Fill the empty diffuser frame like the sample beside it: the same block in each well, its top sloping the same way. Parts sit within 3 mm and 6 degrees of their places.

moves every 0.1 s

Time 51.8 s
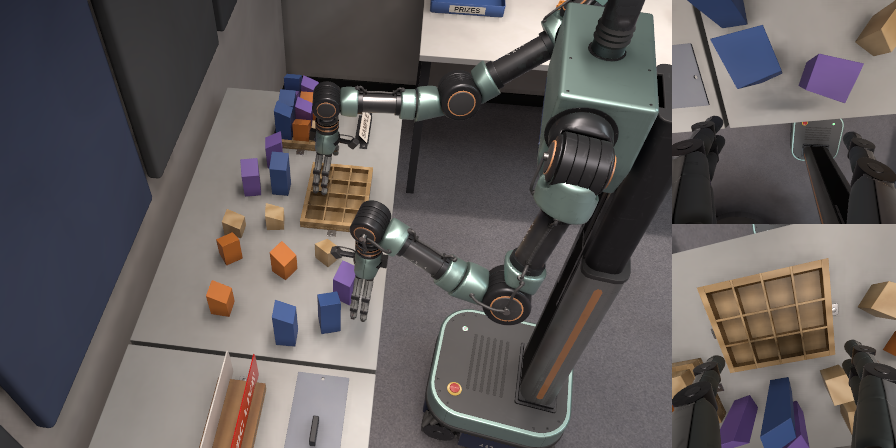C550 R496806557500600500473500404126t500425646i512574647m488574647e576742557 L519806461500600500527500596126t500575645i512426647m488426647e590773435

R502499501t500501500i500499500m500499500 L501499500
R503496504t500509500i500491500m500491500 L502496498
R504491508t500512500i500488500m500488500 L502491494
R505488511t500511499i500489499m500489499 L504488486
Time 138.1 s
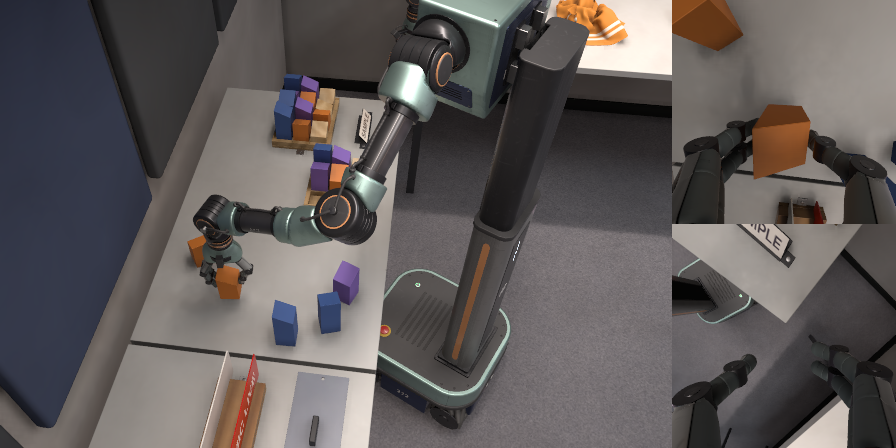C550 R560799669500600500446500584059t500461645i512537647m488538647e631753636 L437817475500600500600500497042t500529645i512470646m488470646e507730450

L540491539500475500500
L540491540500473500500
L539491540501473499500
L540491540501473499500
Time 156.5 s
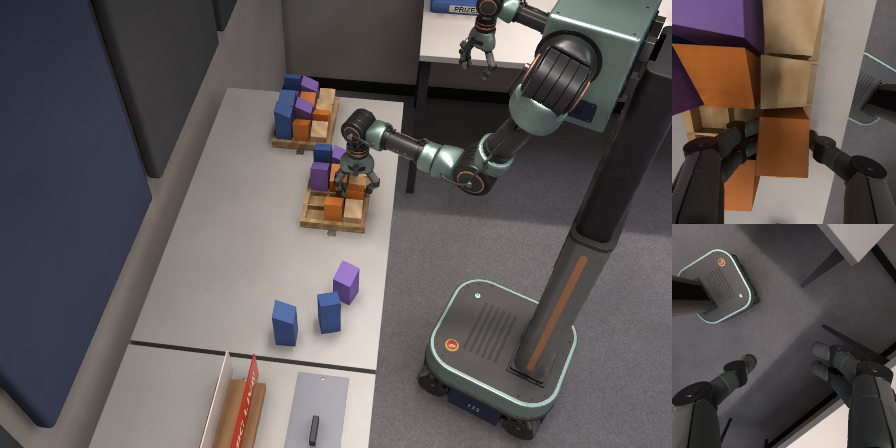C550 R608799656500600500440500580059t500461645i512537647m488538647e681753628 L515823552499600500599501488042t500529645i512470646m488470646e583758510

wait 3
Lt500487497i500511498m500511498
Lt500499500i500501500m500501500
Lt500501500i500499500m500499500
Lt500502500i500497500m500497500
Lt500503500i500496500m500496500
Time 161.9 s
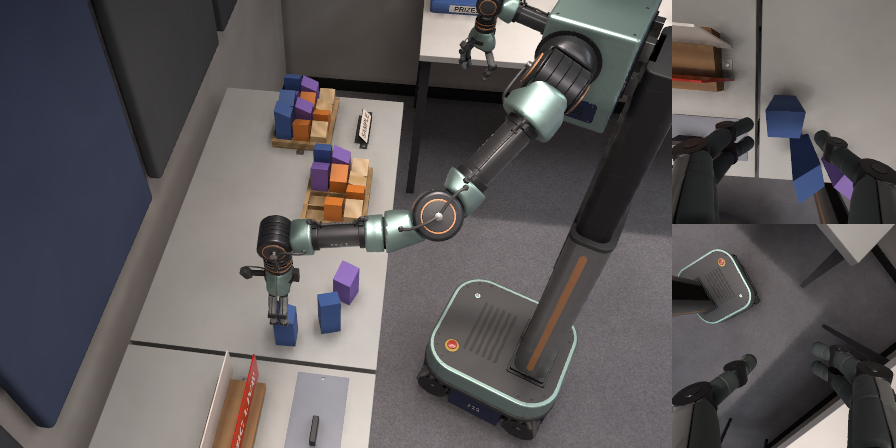C550 R608799656500600500440500580059t500461645i512537647m488538647e681753628 L472804448500600500510500600063t500541645i512460647m488460647e551730451

L502521501t500495500i500505500m500505500
L501524500t500495500i500505500m500505500
L502522500t500495500i500505500m500505500
L501515500t500495500i500505500m500505500
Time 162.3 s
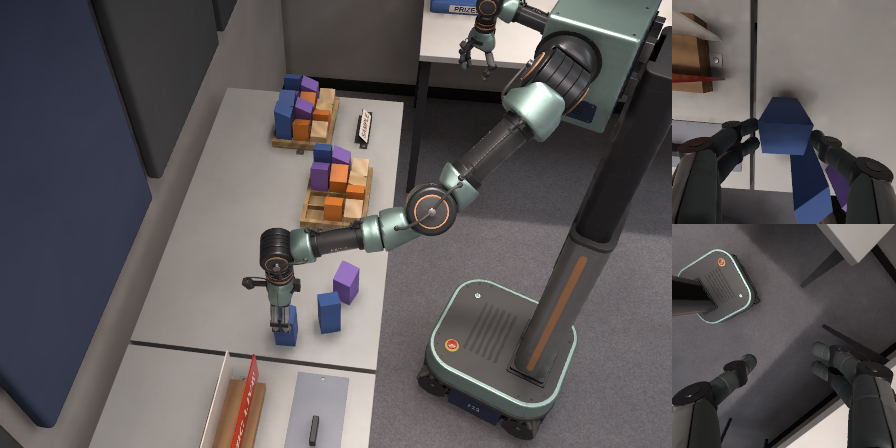C550 R608799656500600500440500580059t500461645i512537647m488538647e681753628 L472813448500600500509500600052t500535645i512466647m488466647e548731457

L501506500t500495500i500505500m500505500
L502501500t500495500i500505500m500505500
Lt500495500i500505500m500505500
Lt500496499i500503499m500503499
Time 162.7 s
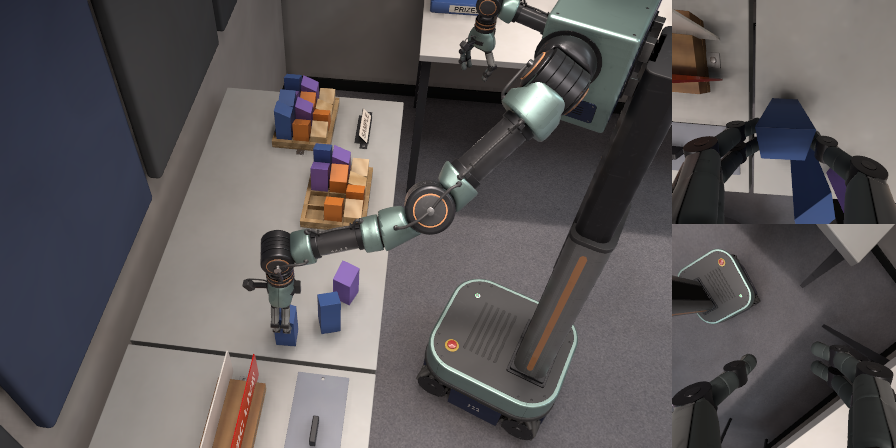C550 R608799656500600500440500580059t500461645i512537647m488538647e681753628 L472814448500600500509500600045t500532646i512470647m488470647e548731458

Lt500486496i500511497m500511497
L501498500t500477492i500518495m500518495
L501491501t500474491i500520494m500520494
L502482503501501500500t500474491i500521494m500521494
L503476510500504500500
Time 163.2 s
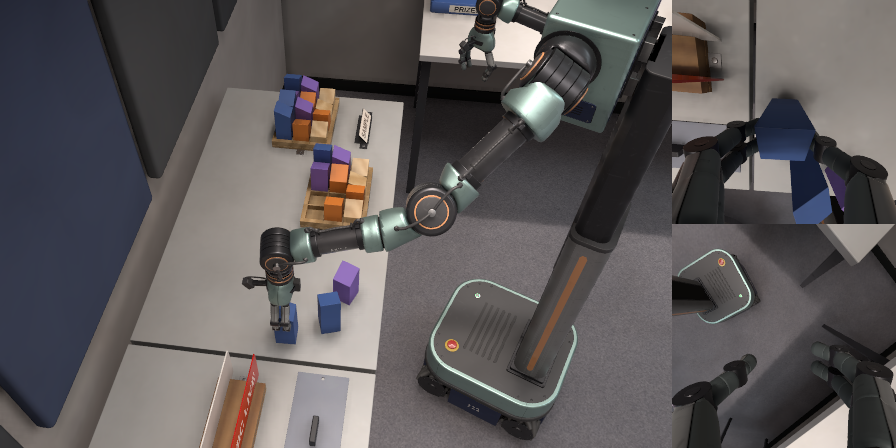C550 R608799656500600500440500580059t500461645i512537647m488538647e681753628 L472811448500600500510500600042t500530645i512471646m488470646e549731456

L505475521500509500500
L507477535500515500500
L509482547500520500500
L510486554501523500500
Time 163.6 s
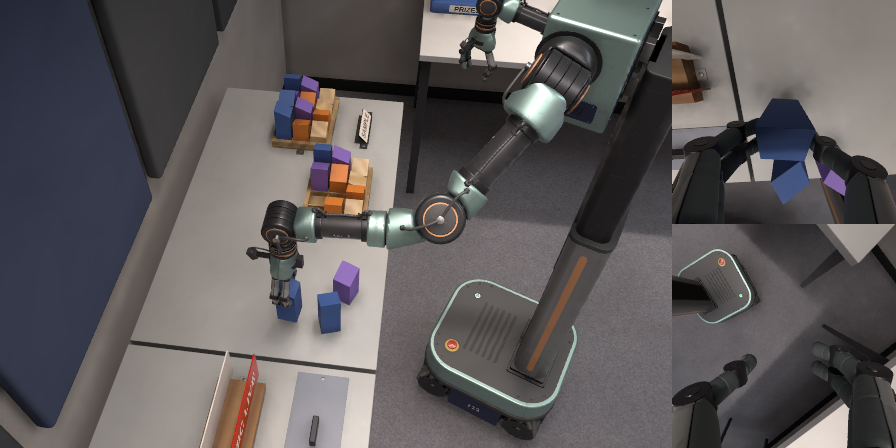C550 R608799656500600500440500580059t500461645i512537647m488538647e681753628 L474803461500600500529500596042t500530645i512471646m488471646e553734454

L510487555501523500500
L509486554500523500500
L509486554500523500500
L510486554500524500500
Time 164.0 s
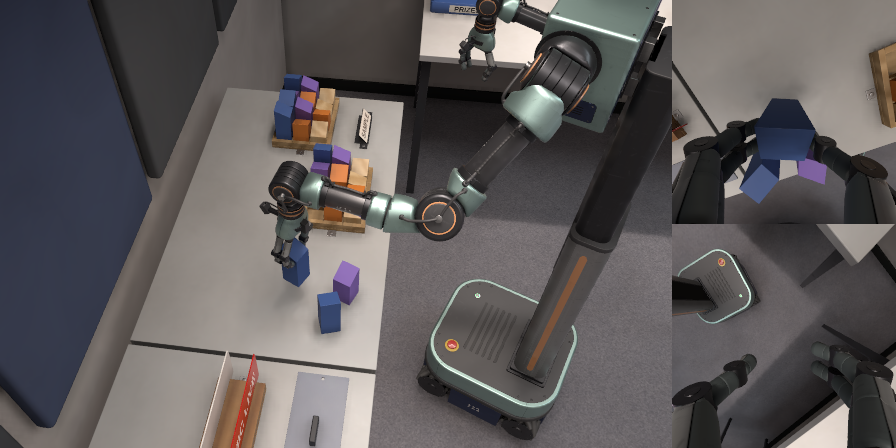C550 R608799656500600500440500580059t500461645i512537647m488538647e681753628 L478798484500600500559500581042t500530645i512471646m488471646e554740462

L510486554500523500500
L510485555501524500500
L509486554500523499500
L509487553500523499500
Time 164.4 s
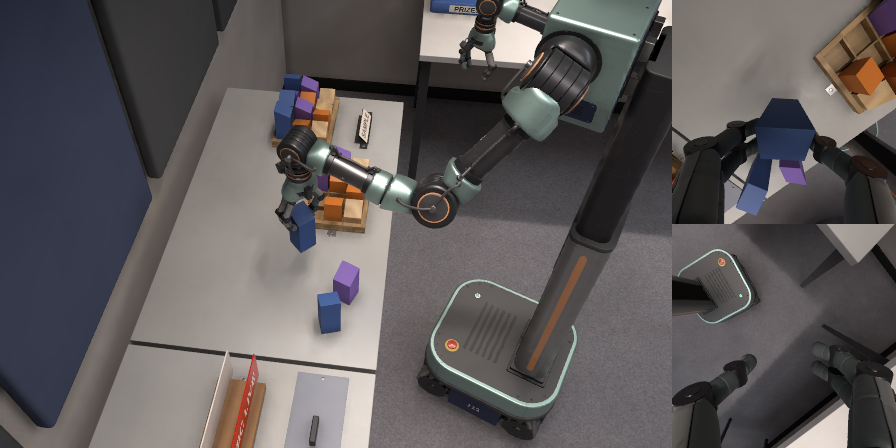C550 R608799656500600500440500580059t500461645i512537647m488538647e681753628 L481793504500600500580500560042t500530645i512471646m488471646e554745476

L510486554500523500500
L510486553501523500500
L510486553501523500500
L510486554500524500500
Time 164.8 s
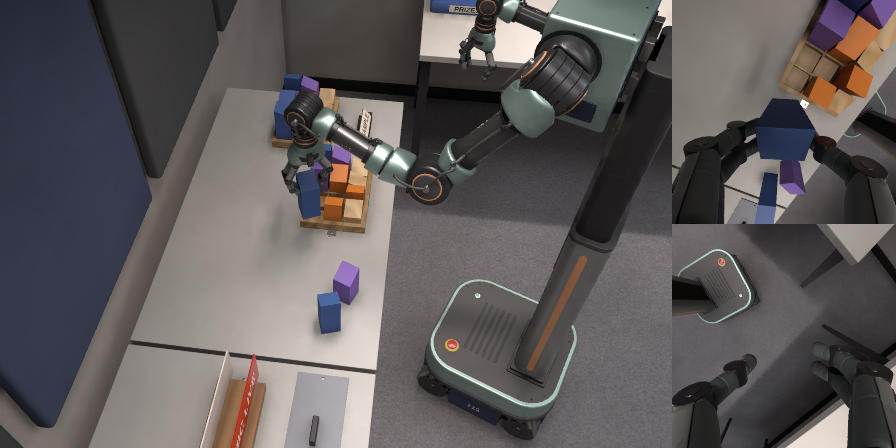C550 R608799656500600500440500580059t500461645i512537647m488538647e682753628 L485787529500600500596500526042t500530645i512471646m488471646e554747495

L509487553500523500500
L509488551500522500500
L508490546500520500500
L507493533500514500500
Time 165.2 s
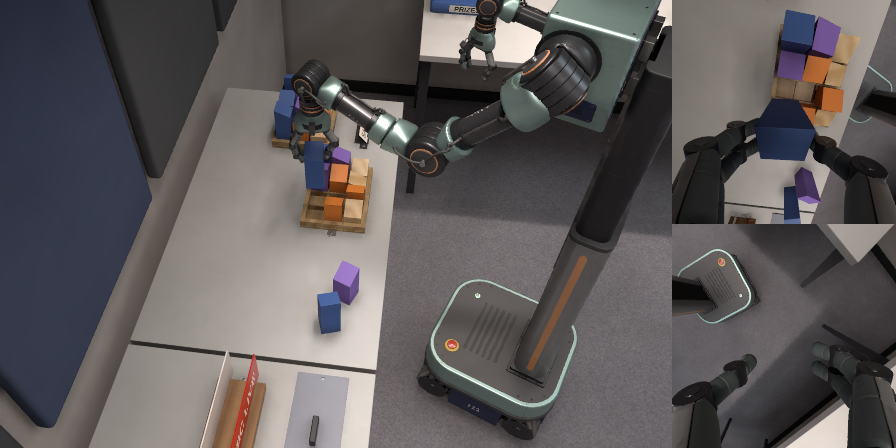C550 R608799656500600500440500580059t500461645i512537647m488538647e682753628 L488783550500600500600500495042t500530645i512471646m488471646e555744513

L504496520501508500500
L502498508
hold
hold
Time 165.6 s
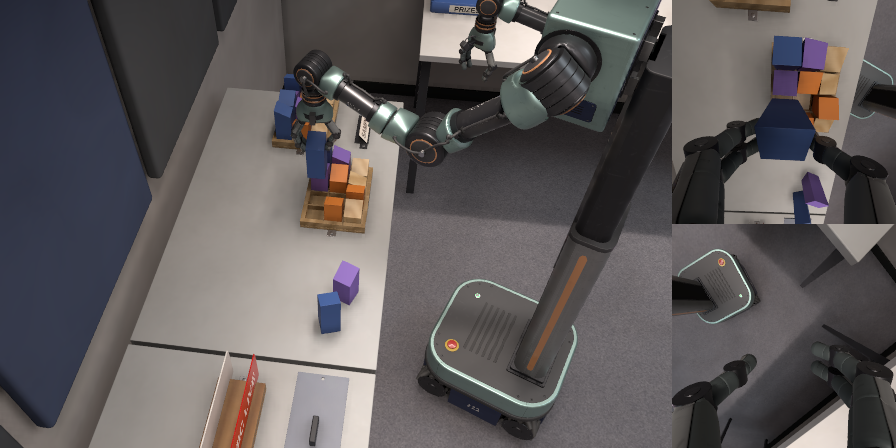C550 R608799656500600500440500580059t500461645i512537647m488538647e682753628 L489782556500600500599500488042t500530645i512471646m488471646e556742517

hold
hold
hold
hold
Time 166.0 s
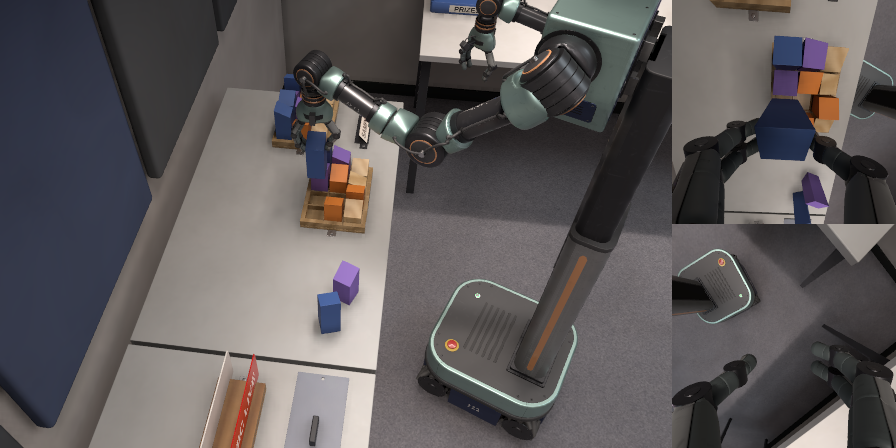C550 R608799656500600500440500580059t500461645i512537647m488538647e682753628 L488782556500600500599500488042t500530645i512471646m488471646e556742517

L501499498
hold
hold
hold
L501502498500501501500
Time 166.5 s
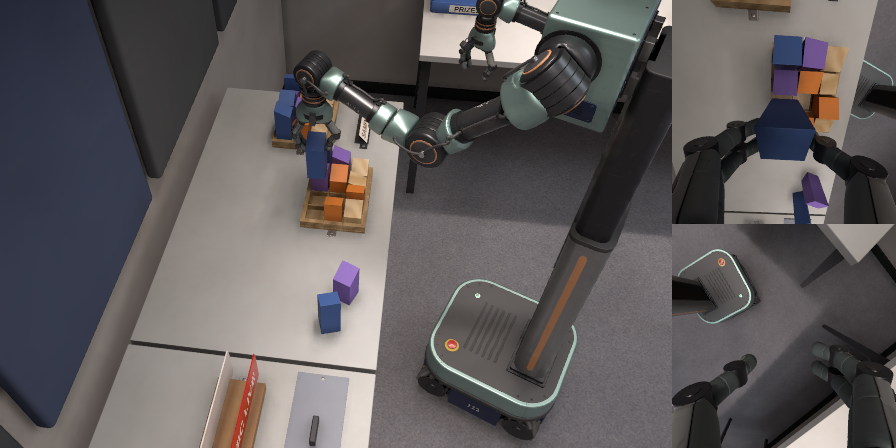C550 R608799656500600500440500580059t500461645i512537647m488538647e682753628 L489782556500600500599500488042t500530645i512471646m488471646e556743517

L502509498500501502500
L502523498
L502536499500500501500
L501543499
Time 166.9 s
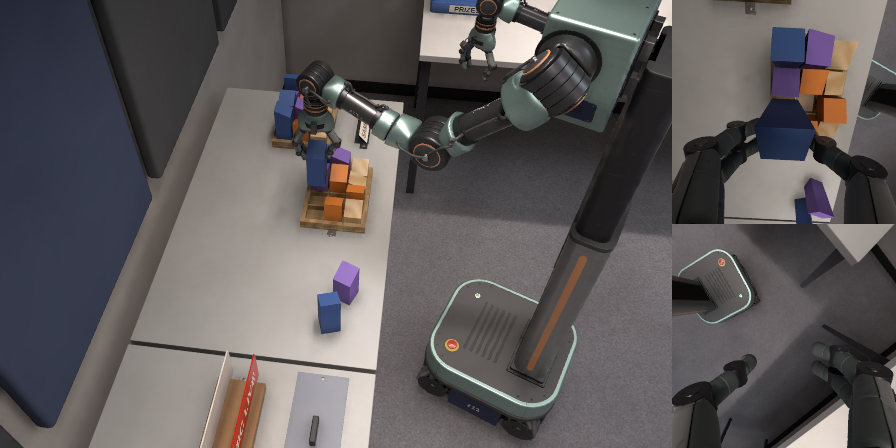C550 R608799656500600500440500580059t500461645i512537647m488538647e682753628 L489791555499600500599501487042t500530645i512471646m488471646e558745516

L501543499
L501532499
L501518499
L501507499
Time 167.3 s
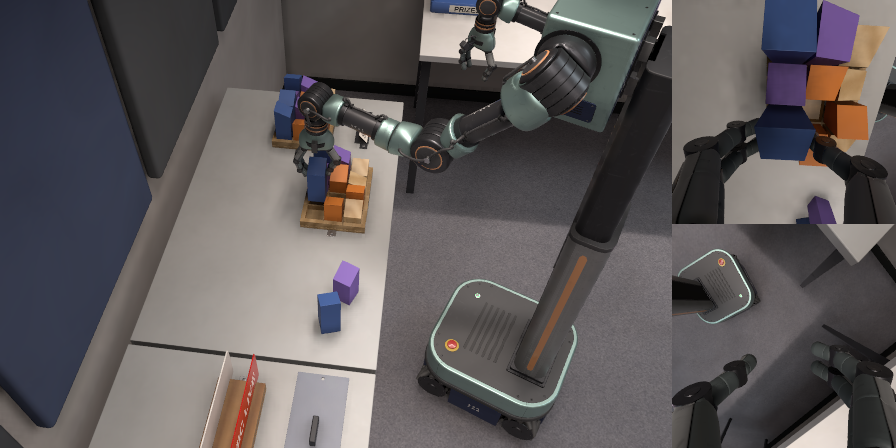C550 R608799656500600500440500580059t500461645i512537647m488538647e682753628 L489805555499600500599501487042t500530645i512471646m488471646e559746516

hold
hold
L501500500
L501502500
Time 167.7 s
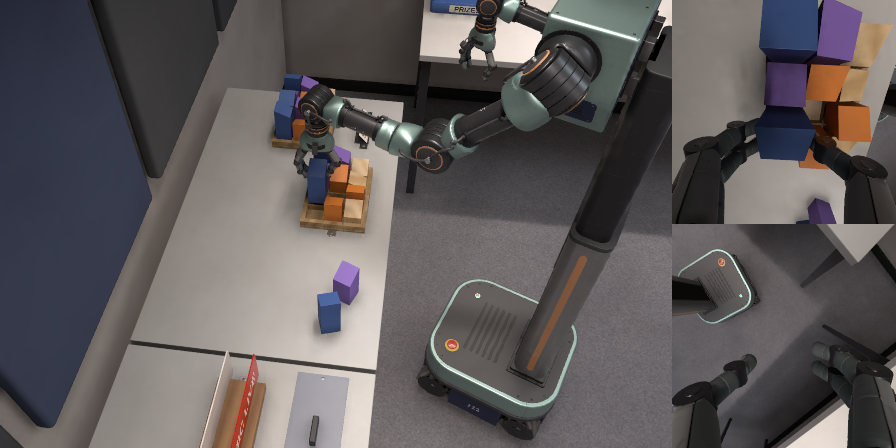C550 R608799656500600500440500580059t500461645i512537647m488538647e682753628 L489806555498600500599502487042t500530645i512471646m488471646e559746515

L501506500
L501508499
L501510499
L501510499
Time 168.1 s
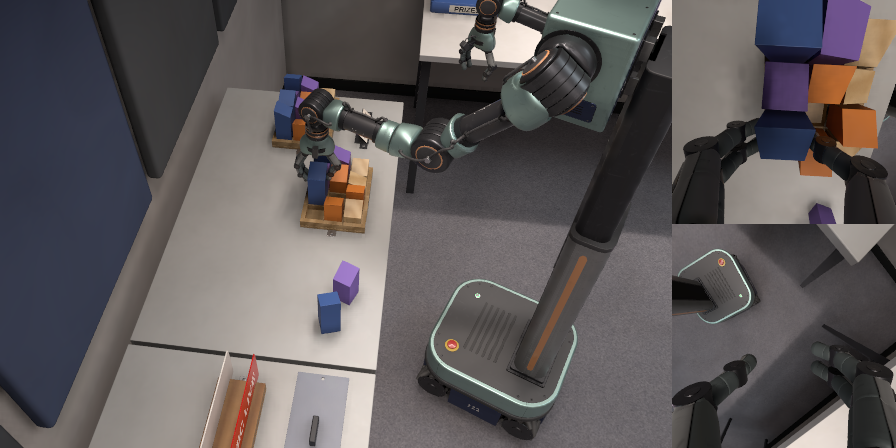C550 R608799656500600500440500580059t500461645i512537647m488538647e682753628 L489810556498600500599502487042t500530645i512471646m488471646e559745516

L501506499
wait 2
L501499499t500481494i500516496m500516496
Lt500493499i500506499m500505499
Lt500501500i500499500m500499500
Lt500502500i500498500m500498500
Lt500503500i500497500m500497500
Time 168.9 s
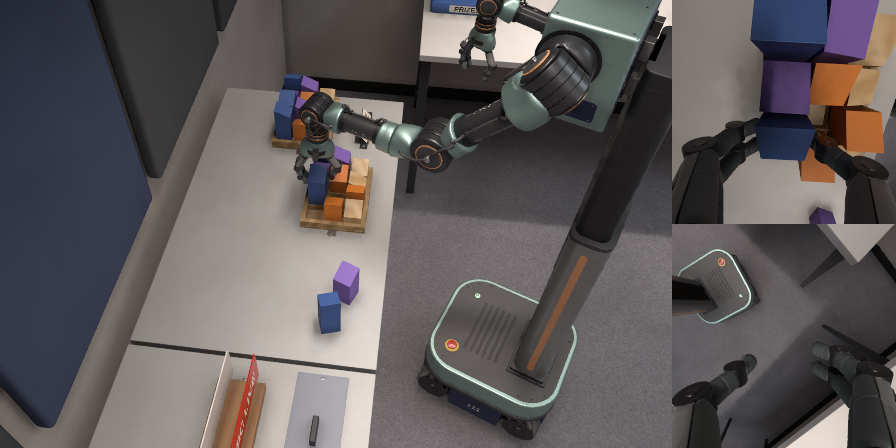C550 R608799656500600500440500580059t500461645i512537647m488538647e682753628 L489812556498600500599502487047t500532645i512468647m488468646e559745516

Lt500504500i500496500m500496500
Lt500510500i500490500m500490500
hold
hold
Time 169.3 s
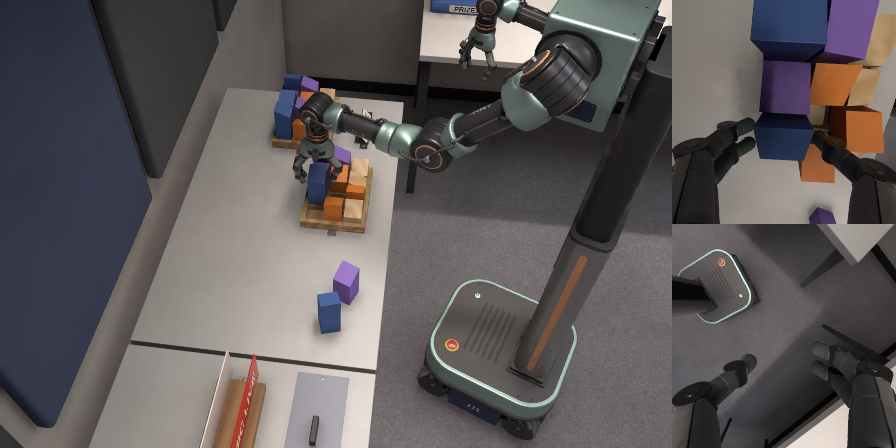C550 R608799656500600500440500580059t500461645i512537647m488538647e682753628 L489812556498600500599502487064t500541645i512460647m488460646e559745516

Lt500503500
hold
R501499499
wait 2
L501497499
L501492499
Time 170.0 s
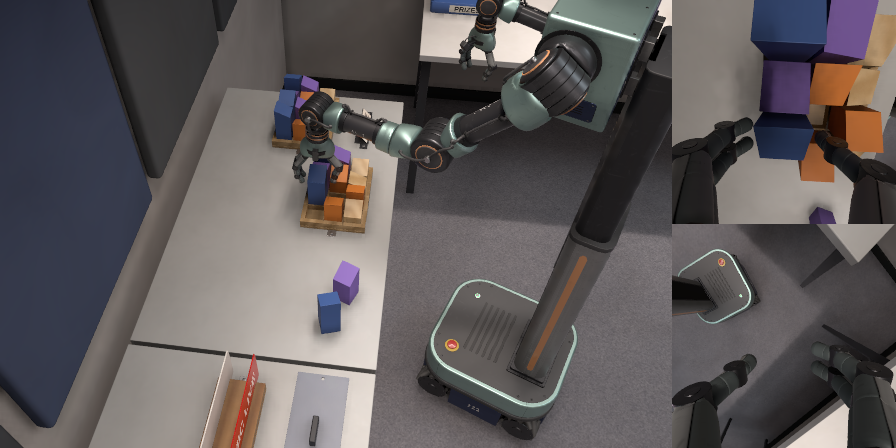C550 R608799656500600500440500580059t500461645i512537647m488538647e682753628 L489811556498600500599502487067t500543645i512458646m488458646e559745516

L501486499
L500476499
L500470499500500499500
L500473499
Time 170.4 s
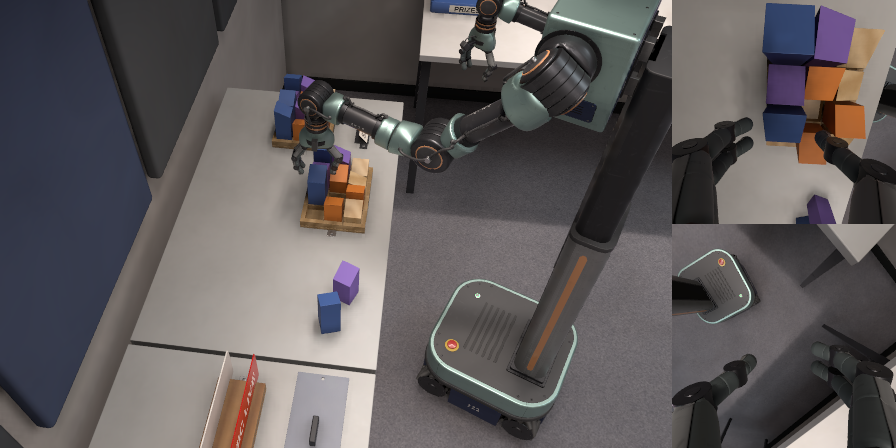C550 R608799656500600500440500580059t500461645i512537647m488538647e682753628 L489802556499600500599501487067t500543645i512458646m488458646e559745516

L501482499500500498500
L501490499
hold
hold
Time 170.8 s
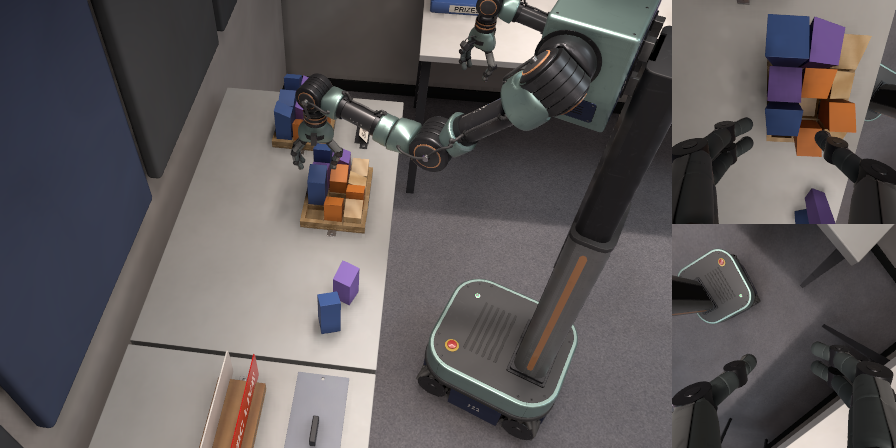C550 R608799656500600500440500580059t500461645i512537647m488538647e682753628 L489799556500600500599500487067t500543645i512458646m488458646e558745516

B499499499
B492494491
B481484478
B469475466
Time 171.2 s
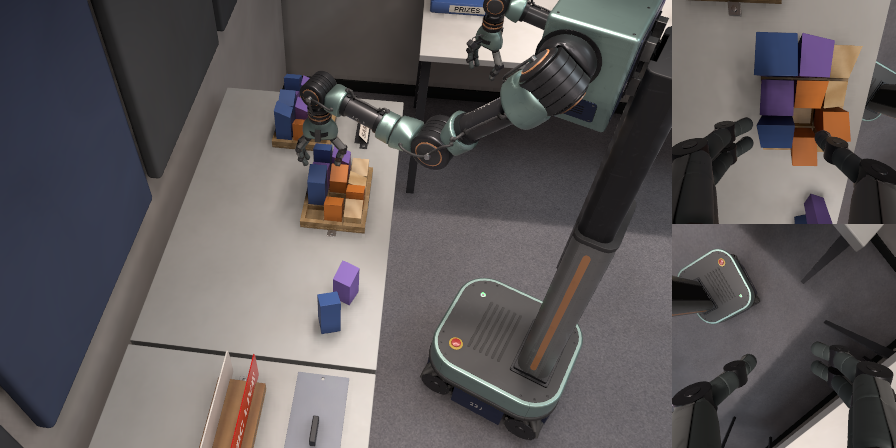C550 R614799657501600501442500582059t500461645i512537647m488538647e689753627 L492800560501600500599499484067t500543645i512458646m488458646e562745519

B464471460
B467474463
B479483476
L494503498500500500500
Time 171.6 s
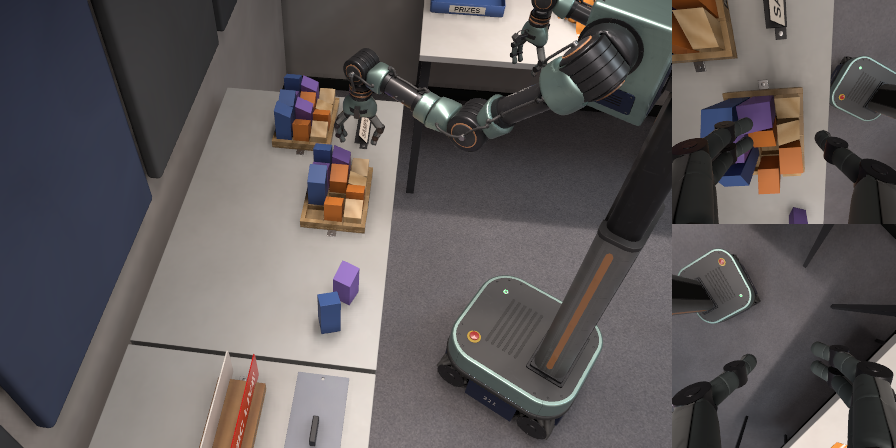C550 R648799663499600500450499587059t500461645i512537647m488538647e714753625 L517797579499600500597501475067t500543645i512458646m488458646e577745530

hold
hold
L495503499
hold
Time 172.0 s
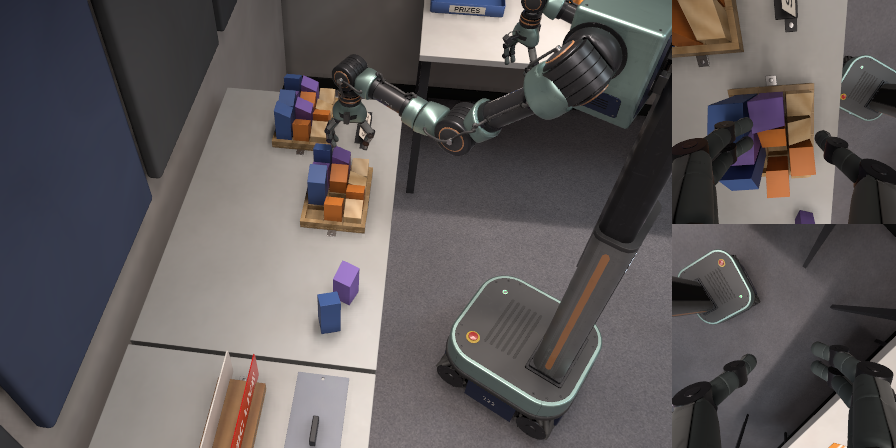C550 R642799662501600500450500587059t500461645i512537647m488538647e713754625 L511800577501600500597499475067t500543645i512458646m488458646e576744530

hold
hold
hold
hold
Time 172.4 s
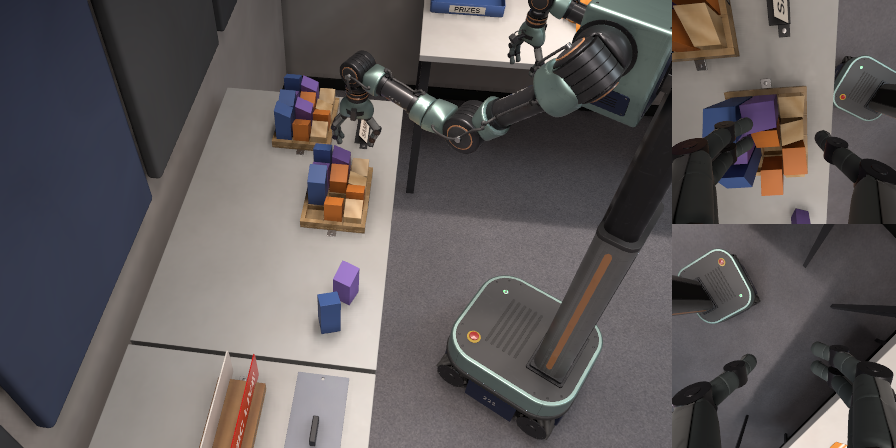C550 R646799663499600500450499587059t500461645i512537647m488538647e714753625 L515798578500600500597500475067t500543645i512458646m488458646e577745530

hold
R499499499 L499501491
L501500481500501500500
L501501464500503500500
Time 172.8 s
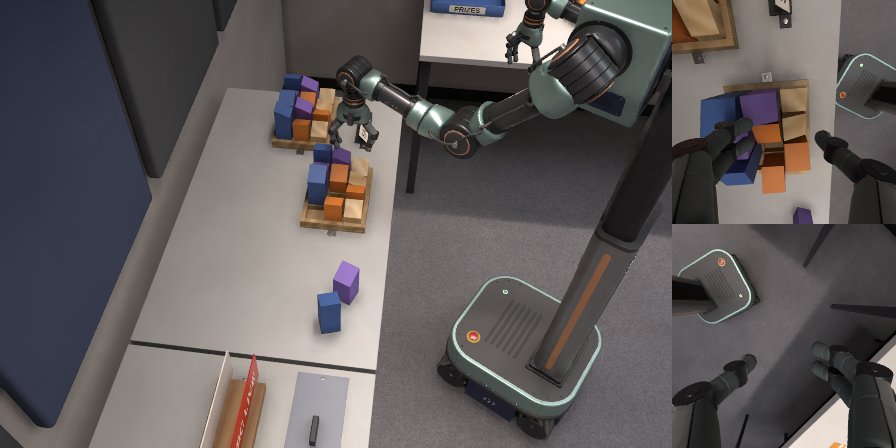C550 R644799663500600500450500587059t500461645i512537647m488538647e714753625 L513799573500600500596500474067t500543645i512458646m488458646e577746527

L498502451500504500500
L496504443500504500500
L495505442500504500500
L495505441500504500500
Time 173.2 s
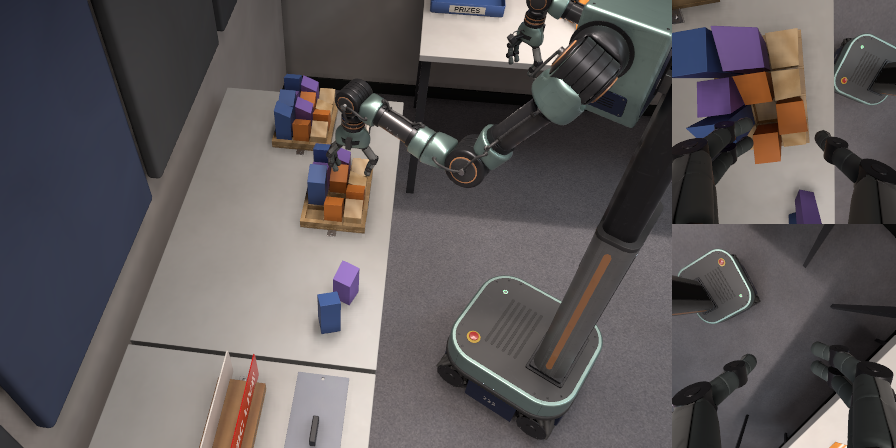C550 R645799663500600500450500587059t500461645i512537647m488538647e714753625 L512801551500600500595500468067t500543645i512458646m488458646e578752510

L496504442500505500500
L497504443500505500500
L497504443500504500500
L496504442500504500500
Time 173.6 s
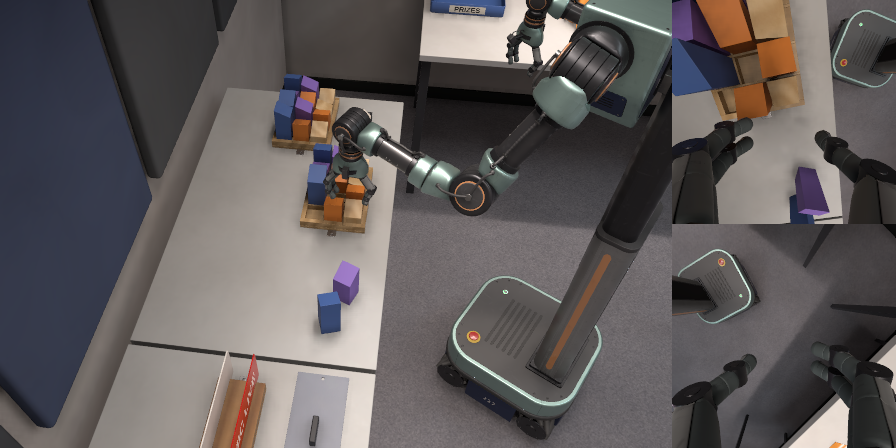C550 R645799663500600500450500587059t500461645i512537647m488538647e714753625 L510803527500600500592500462067t500543645i512458646m488458646e577751487

L496504442500504499500
L497504442500504499500
L497504443500505500500
L497504442500505500500
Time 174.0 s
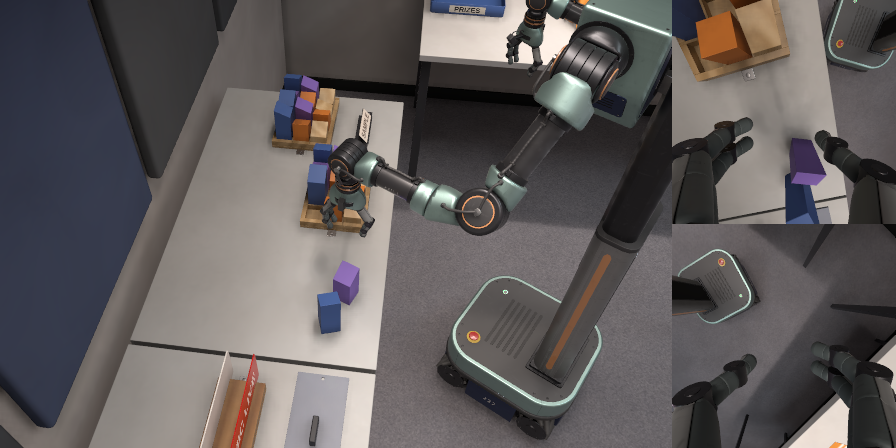C550 R644799663500600500450500587059t500461645i512537647m488538647e714753625 L508805503500600500590500456067t500543645i512458646m488458646e577743465

L497504443500504500500
L497504447500504500500
L497503451500504500500
L498502463500503500500
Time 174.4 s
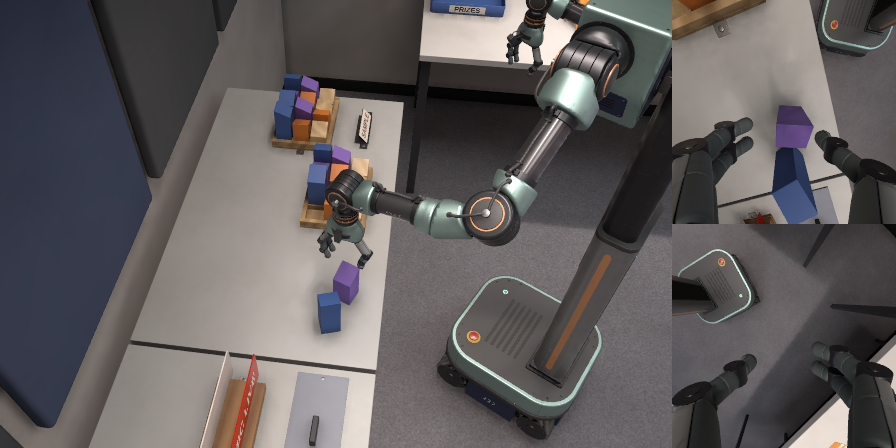C550 R644799662500600500450500587059t500461645i512537647m488538647e714753625 L507807484501600500587500451067t500543645i512458646m488458646e577731450

L499501477
L500500489
hold
hold
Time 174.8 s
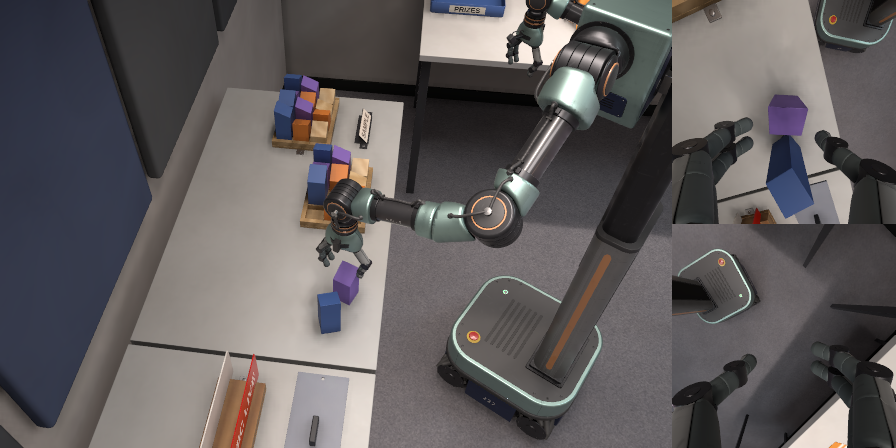C550 R644799663500600500450500587059t500461645i512537647m488538647e714753625 L507808478501600500587500450067t500543645i512458646m488458646e576728447

hold
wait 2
L502499501
hold
hold
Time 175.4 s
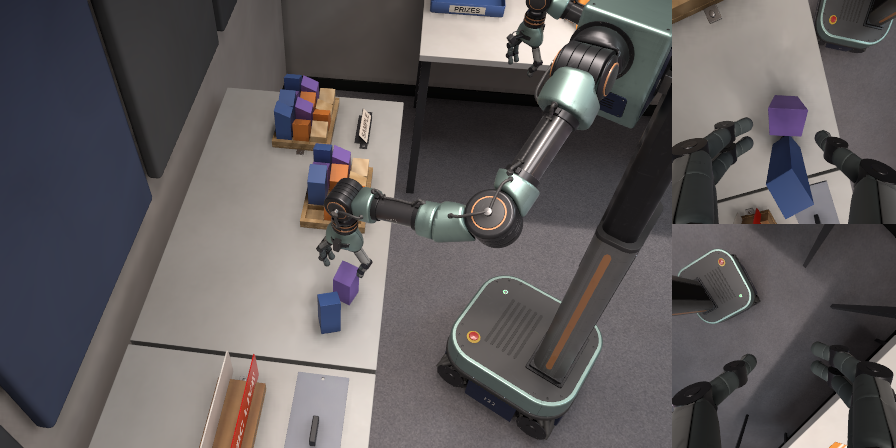C550 R644799663500600500450500587059t500461645i512537647m488538647e714753625 L507808478500600500587500450067t500543645i512458646m488458646e577728447

hold
L504505500t500495500i500505500m500505500
L506512500
L505519500500500501500t500495500i500505500m500505500
L502522500t500495500i500505500m500505500
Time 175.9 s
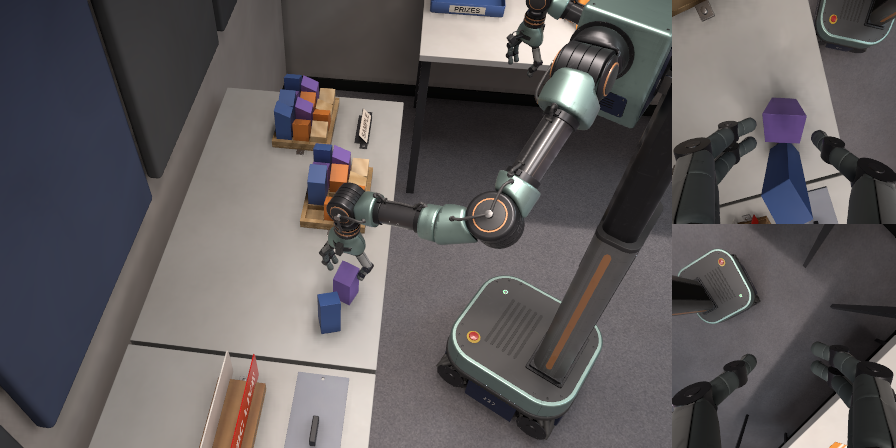C550 R644799663500600500450500587059t500461645i512537647m488538647e714753625 L508812478500600500587500450059t500538645i512462647m488462646e578731448

L501519501t500495500i500505500m500505500
L501513501t500495500i500505500m500505500
L501506500t500495500i500505500m500505500
Lt500496500i500505500m500505500
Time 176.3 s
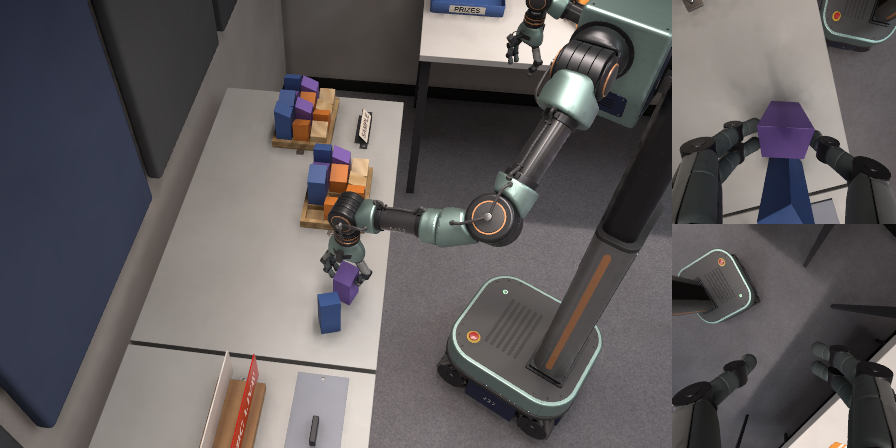C550 R644799663500600500450500587059t500461645i512537647m488538647e714753625 L508819479500600500587500450048t500533645i512468647m488468647e579735452

Lt500495500i500505500m500505500
Li500503499m500503499
Lt500486497i500510498m500510498
L501497500t500477492i500518495m500517495
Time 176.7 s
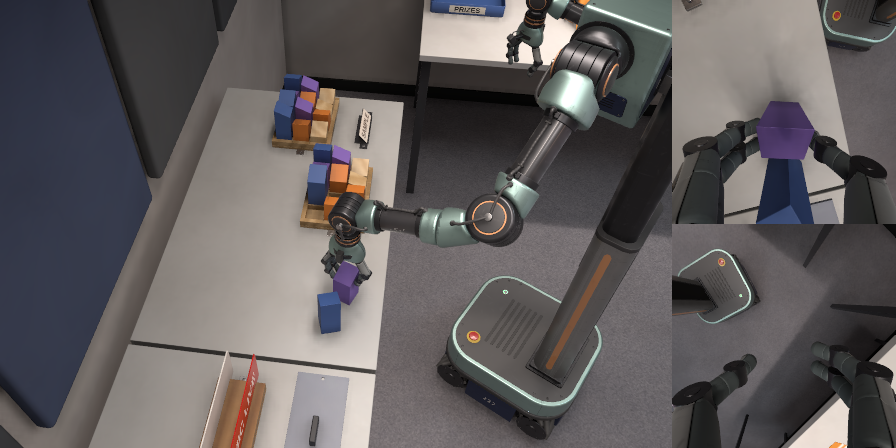C550 R644799663500600500450500587059t500461645i512537647m488538647e714753625 L508819479500600500587500450043t500530645i512470646m488470646e579735452

L501491500t500474490i500520494m500520494
L501483500t500474490i500522494m500522494
L501473503500498500500t500475491
L500466509500494500500
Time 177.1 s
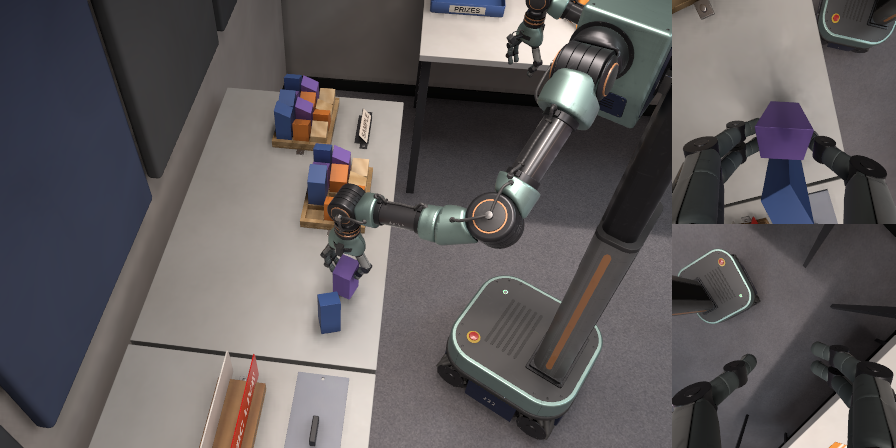C550 R644799662500600500450500587059t500461645i512537647m488538647e714753625 L508811480500600500588500452042t500529645i512470646m488470646e578731449

L500468523500483500500
L498473537500472500500
L497477548501464500500
L497479550501462500500
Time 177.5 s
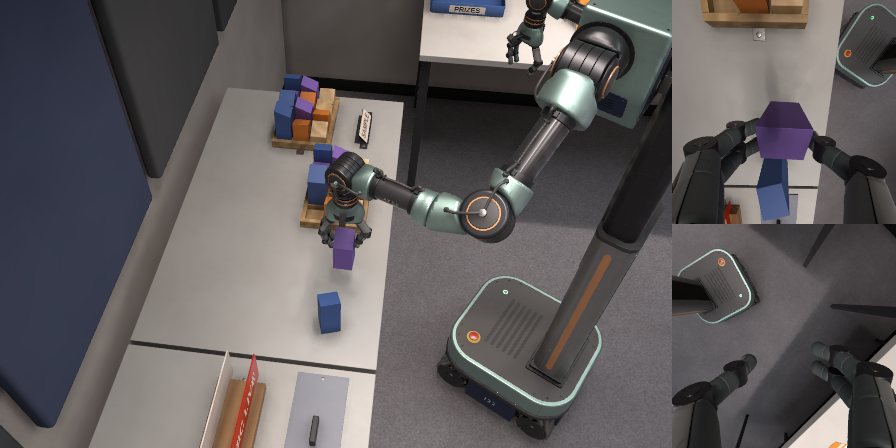C550 R644799663500600500450500587059t500461645i512537647m488538647e714753625 L507801495500600500600500490042t500529645i512470646m488470646e575733453

L498479551500461500500
L498478551500461500500
L498479549500462500500
L497478550500460500500
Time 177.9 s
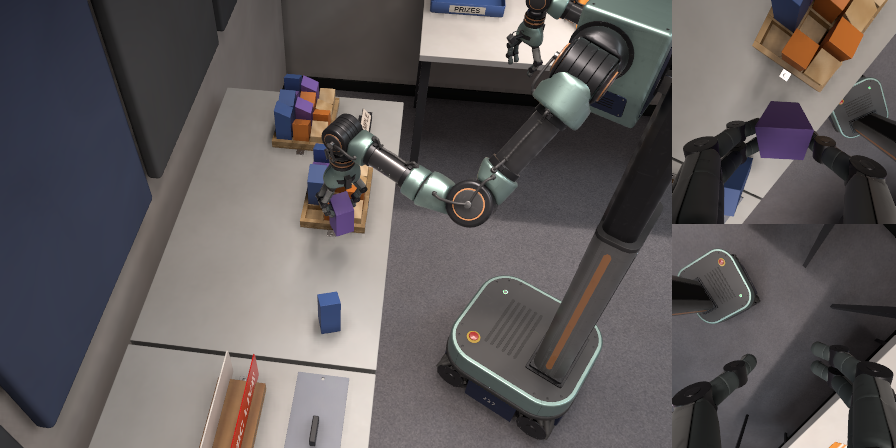C550 R644799663500600500450500587059t500461645i512537647m488538647e714753625 L505793513500600500592500538042t500529645i512470646m488470646e572742471

L497479549500461500500
L497479550500461500500
L497480550500461500500
L497481549500462500500
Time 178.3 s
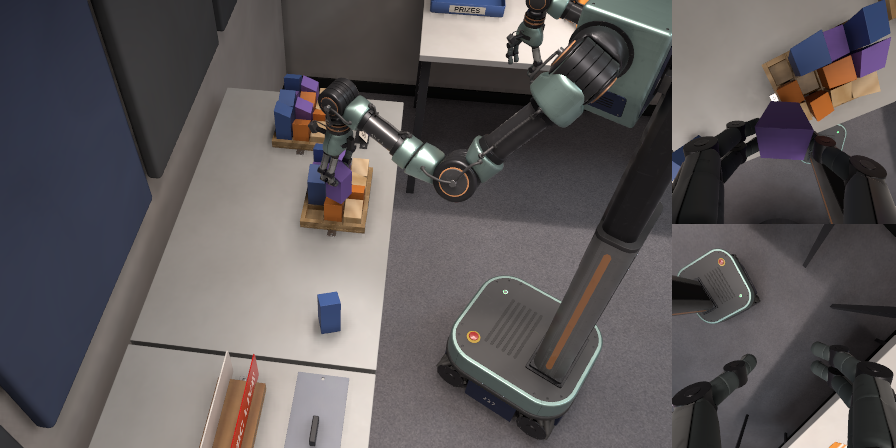C550 R644799663500600500450500587059t500461645i512537647m488538647e714753625 L503784537500600500552500585042t500529645i512470646m488470646e568746493

L498486547500465501500
L498491543500468501500
L499495532500477500500
L500497519500487500500
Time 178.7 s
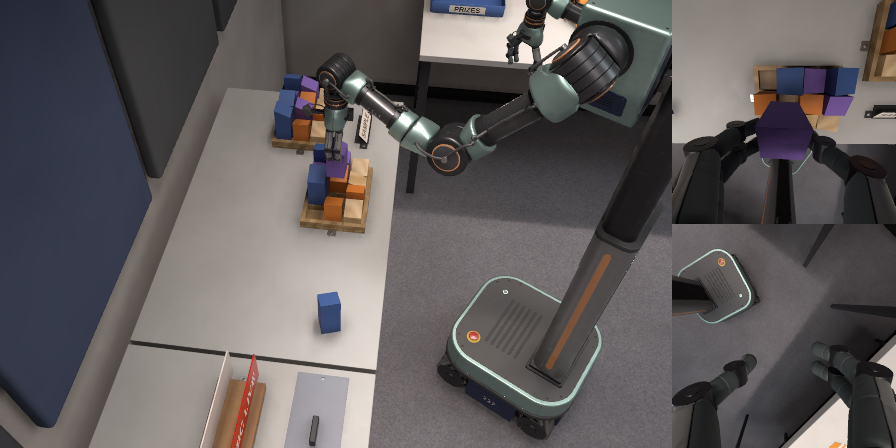C550 R644799663500600500450500587059t500461645i512537647m488538647e714753625 L502781553500600499516500599042t500529645i512470646m488470646e567744511

L500499508
L500499501501498501500
hold
hold
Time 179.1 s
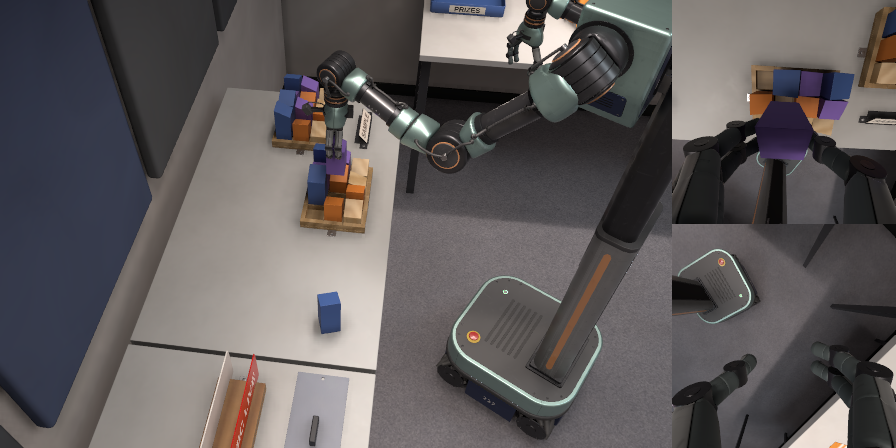C550 R644799663500600500450500587059t500461645i512537647m488538647e714753625 L501781554500600500513500599042t500529645i512470646m488470646e567743513

hold
hold
L502503500499500500500
L502509500
L502521499
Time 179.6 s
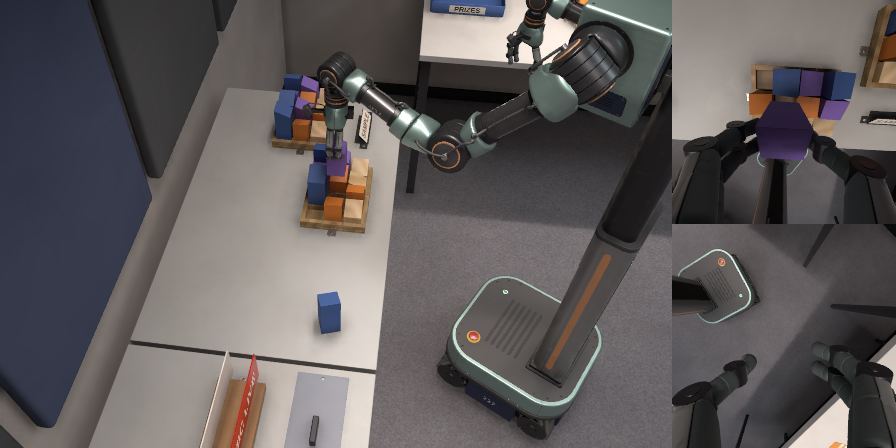C550 R644799663500600500450500587059t500461645i512537647m488538647e714753625 L502783554500600499513501599042t500529645i512470646m488470646e567744513

L501532498
L501538498
L500537499500500500500
L501538500
